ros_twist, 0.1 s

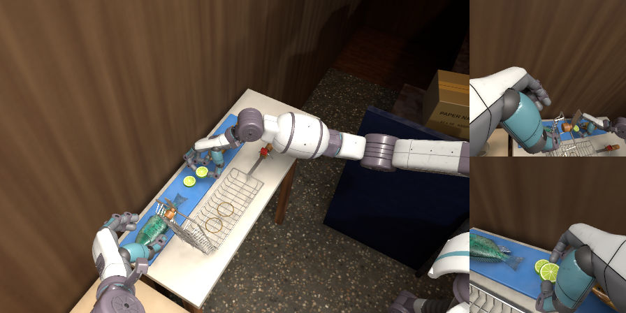R 862 171 58, -12 45 -88, 96 28 1, 23, tips 24 28 133, 25 88 135, 8 55 84. L 666 520 389, 14 -80 -59, -99 -16 -1, 58, tips 21 -19 153, 30 -97 154, 6 -97 154. Base. Camera 260 701 1167, 40 -47 -79, -75 -66 1

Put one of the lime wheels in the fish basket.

right_twist: {linear: {x: -0.174, y: 0.111, z: -0.008}, angular: {x: -0.01, y: 0.04, z: 0.68}}
right_gripper: {position: 0.019}
right_thumb: {thumb_x: 0.000, thumb_y: 0.000, thumb_z: 0.000}
right_index: {index_x: 0.000, index_y: 0.000, index_z: 0.000}
right_middle: {middle_x: 0.000, middle_y: 0.000, middle_z: 0.000}
left_twist: {linear: {x: 0.000, y: 0.000, z: 0.000}, angular: {x: 0.00, y: 0.00, z: 0.00}}
left_gripper: {position: 0.058}
left_thumb: {thumb_x: 0.000, thumb_y: 0.000, thumb_z: 0.000}
left_index: {index_x: 0.000, index_y: 0.000, index_z: 0.000}
left_middle: {middle_x: 0.000, middle_y: 0.000, middle_z: 0.000}
cmd_vel: {linear: {x: 0.000, y: 0.000}, angular: {z: 0.00}}
